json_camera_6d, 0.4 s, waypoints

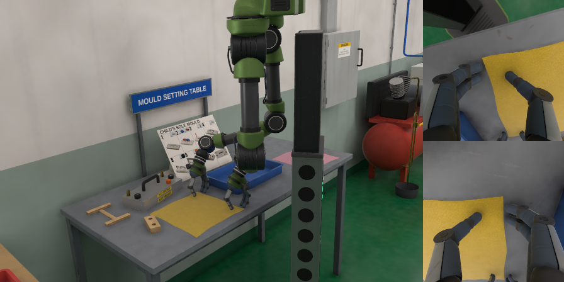R -62 247 1959, 4 96 29, 69 -24 69, 40, tips 0 -29 145, 12 28 146, -12 28 146. L 116 288 1800, 4 95 30, -90 17 -41, 39, tips 0 29 145, 12 -27 146, -12 -27 146. Base. Camera 833, -5 -95 -30
{"right": {"position": [-0.062, 0.247, 1.959], "rotation": [-0.725, -0.175, 0.666, 0.688, -0.239, 0.686], "gripper": 0.040, "thumb": [0.000, -0.029, 0.145], "index": [0.012, 0.028, 0.146], "middle": [-0.012, 0.028, 0.146]}, "left": {"position": [0.116, 0.288, 1.800], "rotation": [0.444, 0.248, -0.861, -0.895, 0.167, -0.414], "gripper": 0.039, "thumb": [0.000, 0.029, 0.145], "index": [0.012, -0.027, 0.146], "middle": [-0.012, -0.027, 0.146]}, "base": [0.000, 0.000, 0.000]}

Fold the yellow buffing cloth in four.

{"right": {"position": [-0.067, 0.249, 1.956], "rotation": [-0.725, -0.173, 0.667, 0.688, -0.239, 0.686], "gripper": 0.028, "thumb": [0.000, -0.022, 0.145], "index": [0.012, 0.023, 0.146], "middle": [-0.012, 0.022, 0.146]}, "left": {"position": [0.109, 0.289, 1.798], "rotation": [0.444, 0.245, -0.862, -0.895, 0.160, -0.416], "gripper": 0.027, "thumb": [0.000, 0.021, 0.145], "index": [0.012, -0.022, 0.146], "middle": [-0.012, -0.022, 0.147]}, "base": [0.000, 0.000, 0.000]}
